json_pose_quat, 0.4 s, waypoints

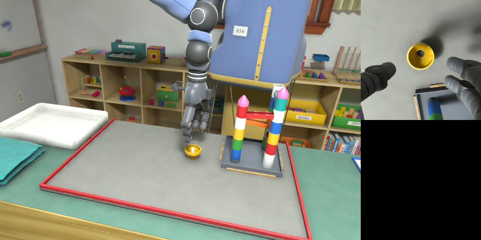R 629 -57 125, -1 0 -100, -100 -1 1, 73, tips 0 -48 176, 15 46 178, -15 47 178. Base. Camera 1354 229 548, -81 -38 -44, -44 90 3
{"arm": {"position": [0.629, -0.057, 0.125], "rotation": [0.003, 0.709, -0.705, -0.002], "gripper": 0.073, "thumb": [0.000, -0.048, 0.176], "index": [0.015, 0.046, 0.178], "middle": [-0.015, 0.047, 0.178]}, "base": [0.000, 0.000, 0.000]}

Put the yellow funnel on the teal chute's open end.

{"arm": {"position": [0.629, -0.059, 0.094], "rotation": [0.000, 0.709, -0.705, -0.001], "thumb": [0.000, -0.049, 0.176], "index": [0.015, 0.047, 0.178]}}
